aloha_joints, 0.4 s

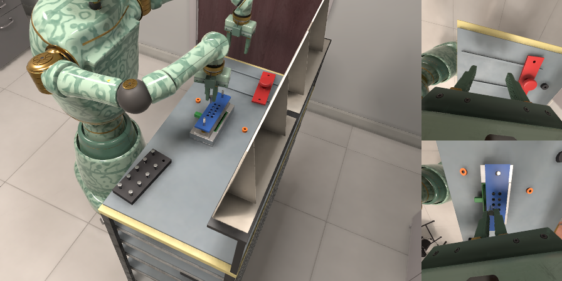R joints 110 7 -87 79 -122 118 -70, 513 11 143, 0 0 -100, 98 22 -1, 12. L joints 99 62 -75 106 140 -129 -1, 484 333 129, -1 -1 -100, 100 -1 -1, 65. Torso joints 252. Base. Camera 845 -808 984, -23 59 -77, 91 41 4
[1.728, 1.088, -1.301, 1.843, 2.436, -2.257, -0.009, 0.59, 1.923, 0.130, -1.519, 1.386, -2.127, 2.060, -1.218, 0.11, 0.252, 0.000, 0.000, 0.000]

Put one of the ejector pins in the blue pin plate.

[1.728, 1.089, -1.301, 1.843, 2.436, -2.256, -0.010, 0.59, 1.886, 0.057, -1.530, 1.306, -2.145, 2.013, -1.191, 0.08, 0.252, 0.000, 0.000, 0.000]
